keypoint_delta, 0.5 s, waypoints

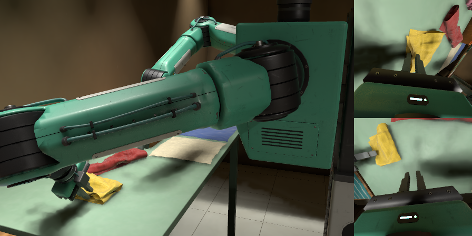R -110 366 1046, -20 97 -12, 45 20 87, 18. L -266 464 916, 24 77 60, 29 -64 71, 12. Base. Camera 489, 0 26 97, 100 1 0

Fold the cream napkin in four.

R500500500 L502497504501497504498503498 B500500500
